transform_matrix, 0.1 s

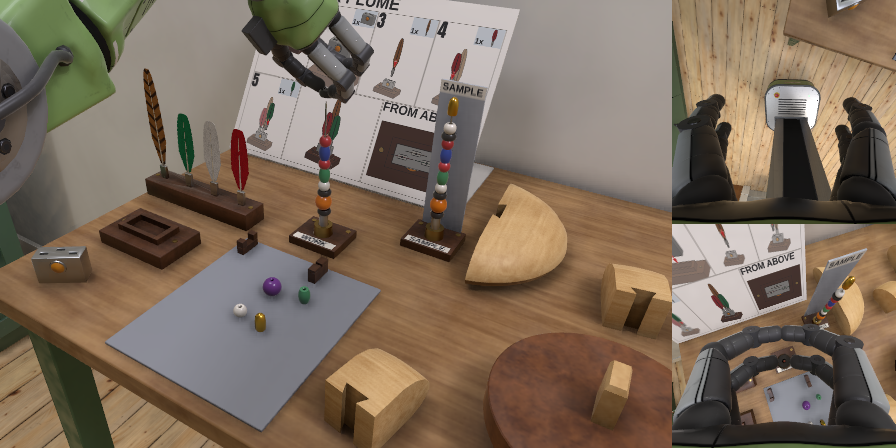R 716 -289 212, 53 -34 -78, -53 -85 0, 0, tips 18 -8 130, 18 4 130, -18 14 130, -18 -14 130. L 381 76 127, 0 0 -100, 0 -100 0, 126, tips 18 74 147, 18 -74 147, -18 -74 147, -18 74 147. Base. Camera 121 -459 405, 82 23 -53, 29 -96 3
right matrix: 0.658 -0.534 0.531 0.716 -0.413 -0.846 -0.338 -0.289 0.630 0.003 -0.777 0.212; gripper: 0.000; thumb: 0.018 -0.008 0.130; index: 0.018 0.004 0.130; middle: -0.018 0.014 0.130; ring: -0.018 -0.014 0.130
left matrix: 1.000 0.000 -0.002 0.381 0.000 -1.000 0.001 0.076 -0.002 -0.001 -1.000 0.127; gripper: 0.126; thumb: 0.018 0.074 0.147; index: 0.018 -0.074 0.147; middle: -0.018 -0.074 0.147; ring: -0.018 0.074 0.147
base: 0.000 0.000 0.000

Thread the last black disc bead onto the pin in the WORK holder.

right matrix: 0.658 -0.534 0.531 0.716 -0.413 -0.845 -0.338 -0.289 0.630 0.003 -0.777 0.206; thumb: 0.018 -0.005 0.129; index: 0.018 -0.001 0.127; middle: -0.018 0.009 0.128; ring: -0.018 -0.010 0.128
left matrix: 1.000 0.000 -0.003 0.381 0.000 -1.000 0.001 0.076 -0.003 -0.001 -1.000 0.127
